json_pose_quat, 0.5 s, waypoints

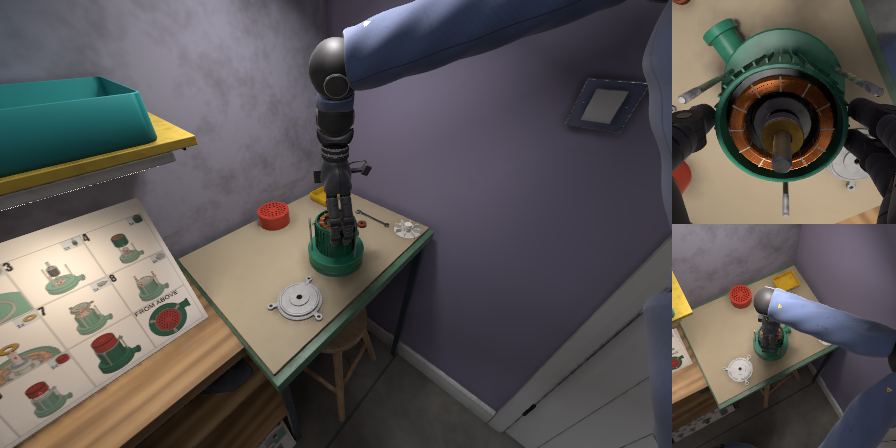R 682 -95 138, 0 0 -100, -100 -4 0, 113, tips 0 -70 177, 15 65 178, -15 65 178. Base. Head -8 36. Camera 142 -17 537, 80 -12 -60, -15 -99 0
{"arm": {"position": [0.682, -0.095, 0.138], "rotation": [0.001, 0.721, -0.693, 0.001], "gripper": 0.113, "thumb": [0.000, -0.070, 0.177], "index": [0.015, 0.065, 0.178], "middle": [-0.015, 0.065, 0.178]}, "base": [0.000, 0.000, 0.000], "head": [-0.147, 0.632]}

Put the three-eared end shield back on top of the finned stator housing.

{"arm": {"position": [0.682, -0.095, 0.170], "rotation": [0.001, 0.721, -0.692, 0.001], "gripper": 0.118, "thumb": [0.000, -0.071, 0.177], "index": [0.015, 0.070, 0.178], "middle": [-0.015, 0.069, 0.178]}, "head": [-0.145, 0.632]}
